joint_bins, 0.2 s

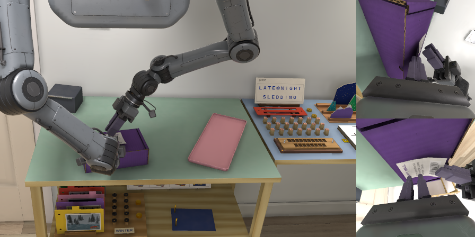R joints 19 35 -79 98 -35 -23 19, 199 2 99, -11 57 -81, -99 -12 5, 16. L joints -37 2 -49 68 41 34 -75, 130 -6 85, 91 -24 -35, 37 4 93, 0. Torso joints 733. Base. Camera -1019 105 870, 83 -23 -50, -22 -97 8

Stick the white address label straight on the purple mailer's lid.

127 125 127 120 132 132 123 43 128 128 128 128 128 128 128 1 128 128 128 128
